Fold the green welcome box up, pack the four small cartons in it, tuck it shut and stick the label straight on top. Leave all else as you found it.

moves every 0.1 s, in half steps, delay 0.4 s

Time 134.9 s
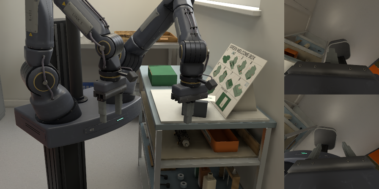C520 R469602468500600500445500417070e418490493 L532606466500600500411500455000e530511542

B521474448
B518478455
B514483464
B510489475
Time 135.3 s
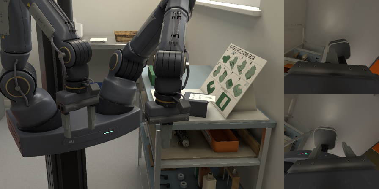C520 R449602442500600500428500431070e404490478 L510606428500600500403500476000e524511501

B506494487
hold
hold
hold
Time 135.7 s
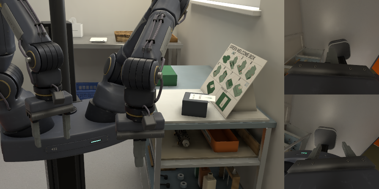C520 R435602430500600500420500440070e393490470 L493605408500600500401500488000e516511476

hold
hold
L524500536504494498526
L549502574511488497500
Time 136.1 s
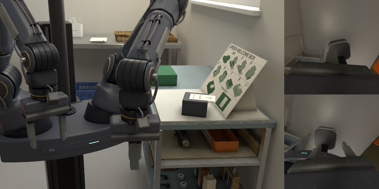C520 R434602429500600500419500441070e392490469 L492605406500600500401500489000e514511472

L565504600518484495500
L569504610522480494500
L574504614527474492500
L575504618531472491500
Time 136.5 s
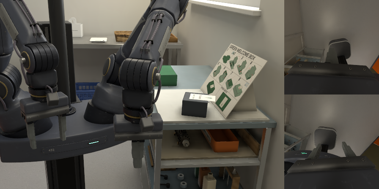C520 R433602429500600500419500441070e392490469 L495606411501600503401501486000e515510474

L574504617532472492500
L574502614531470491500
L572502616532470489500
L572502618534470491500
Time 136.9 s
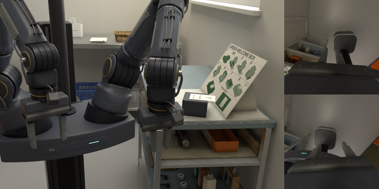C520 R434602429500600500419500441070e392490469 L511607435503598521405510471026e518506486

L572500616534470491500
L572500616534470491500e523510514
L571500614534470491500e526514511
L571500614534468491500e527518504
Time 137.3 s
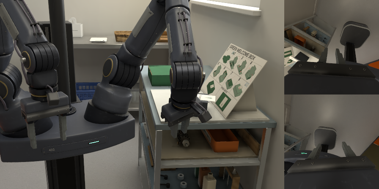C520 R434602429500600500419500441070e392490469 L527608460502590544414524454026e519504493

L571500614532470489500e530520501
L571500614532470489500
L568498609532472489500
L569498610532472489500
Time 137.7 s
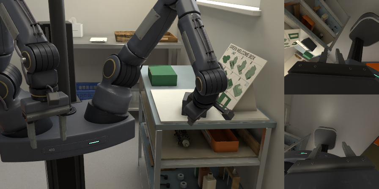C520 R434602429500600500419500441070e392490469 L543608485494576564429542444026e524506497

L569500613531472491500
L569500610530474492500
L569500607527476492500
L568500606524478492500
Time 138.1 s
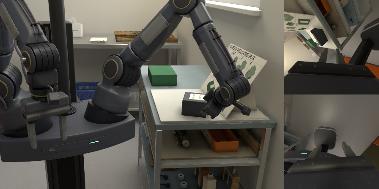C520 R434602429500600500419500441070e392490469 L558608510483559578446561442026e531511497

L556500592520484494500
L544500570513490495500
L524500536506496497500
L506500511
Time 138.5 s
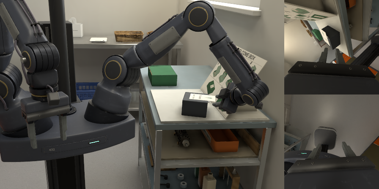C520 R434602429500600500419500441070e392490469 L574609534468543584461575447026e541522496

hold
hold
hold
L497512506521498487500
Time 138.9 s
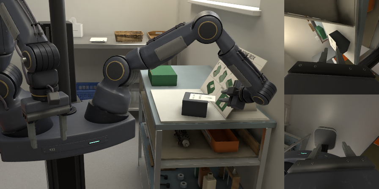C520 R434602429500600500419500441070e392490469 L582609546463537585467580451026e548531499

L495526514543494472500e522558468
L493534519557492463500e530586460
L491534521561492462500e529600461
L485526530549494469500
L480516542532496481500
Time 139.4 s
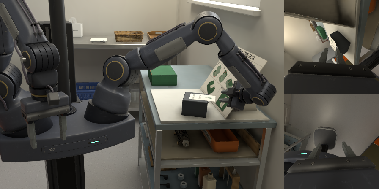C520 R434602429500600500419500441070e392490469 L582610547464533587470584455026e549533497

L479504546514498491500
L480502544
L488500527
hold
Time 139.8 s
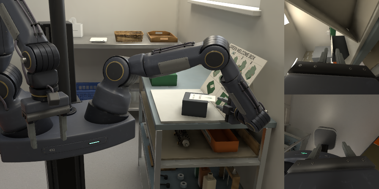C520 R434602429500600500419500441070e392490469 L580618552464504593496600494026e555552490

hold
hold
L497498500500500500474
hold
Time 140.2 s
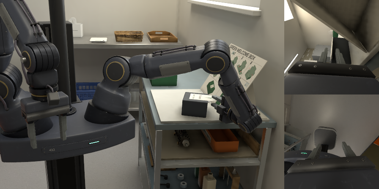C520 R434602429500600500419500441070e392490469 L577619560463500593499600500026e556554492

hold
hold
hold
hold
L496490502
